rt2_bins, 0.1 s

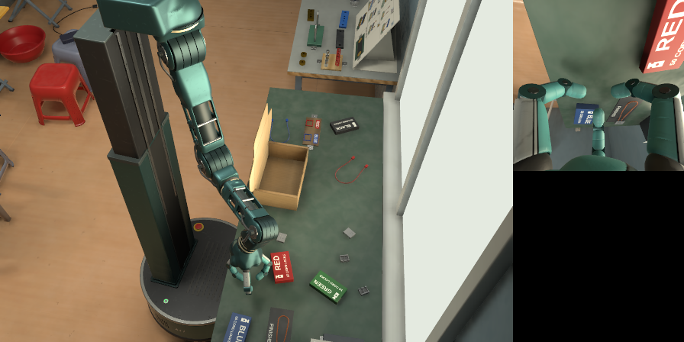R 342 -303 841, 17 -27 -95, 95 -22 23, 41, tips 0 -29 136, 25 14 136, -25 14 136. Base. Camera 579 -951 2180, -20 61 -76, 96 29 -2

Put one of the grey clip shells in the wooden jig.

0 128 128 128 128 128 128 184 128 128 128 128 128 128 128 128 128 151 128 119
